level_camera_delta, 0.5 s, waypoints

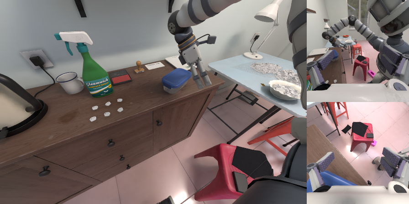R 212 243 370, 56 78 -28, -29 -13 -95, 120. L -220 16 99, 98 8 16, 16 0 -99, 120. Camera 347, 0 72 70, 100 0 0

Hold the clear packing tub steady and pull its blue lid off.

R426461571515428516500 L500500500500500500500
